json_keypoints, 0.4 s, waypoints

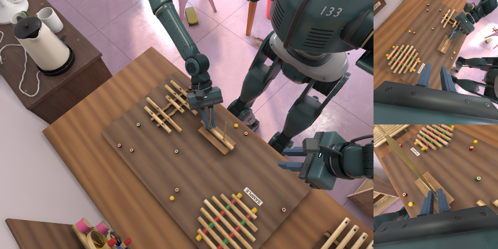R 432 -46 914, 35 60 -72, 86 -51 -1, 12. L 431 213 1115, 17 -55 -82, -95 -30 0, 25. Base. Camera 679 217 1721, -21 -36 -91, -72 68 -10
{"right": {"points": [390.1, -118.3, 1000.1, 418.3, -37.7, 914.3, 446.1, -53.9, 914.2]}, "left": {"points": [410.5, 279.0, 1212.8, 409.8, 206.1, 1114.8, 452.6, 219.6, 1114.8]}, "base": [0.0, 0.0, 0.000]}

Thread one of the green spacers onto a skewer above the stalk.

{"right": {"points": [390.3, -118.6, 999.5, 423.4, -41.0, 913.6, 441.0, -51.3, 913.5]}, "left": {"points": [410.5, 279.0, 1212.7, 409.9, 206.1, 1114.7, 452.6, 219.6, 1114.7]}, "base": [-0.2, 0.0, 0.000]}
